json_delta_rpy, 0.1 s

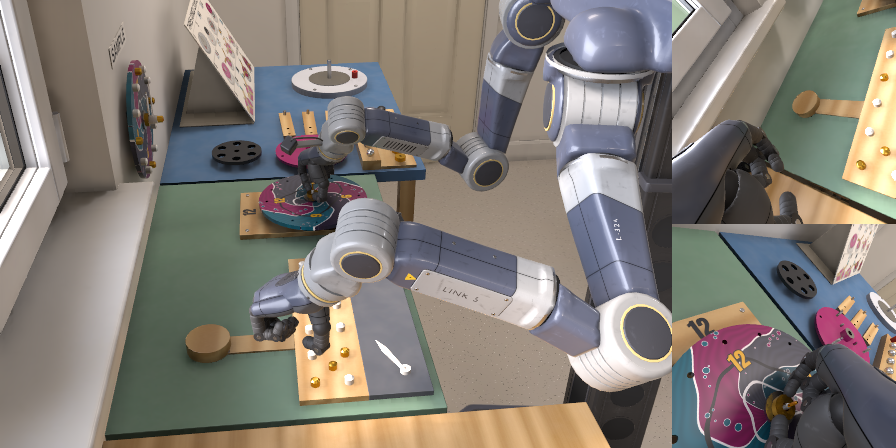R 470 -215 29, 1 0 -100, 49 -87 0, 11, tips 18 28 107, 18 64 108, 6 45 63, -10 43 56, -22 42 51. L 448 366 140, 0 0 -100, -85 53 0, 12, tips 17 -28 107, 18 -66 108, 6 -43 74, -10 -40 66, -22 -39 60. Base. Camera 358 1080 760, 4 -85 -52, -100 -5 -1

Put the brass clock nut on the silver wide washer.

{"right": {"position": {"x": -0.4, "y": 0.7, "z": 0.4}, "rotation": {"roll": 0.1, "pitch": 0.0, "yaw": 11.6}, "grip": 0.15}, "left": {"position": {"x": -0.3, "y": -0.2, "z": 0.2}, "grip": 0.13}}
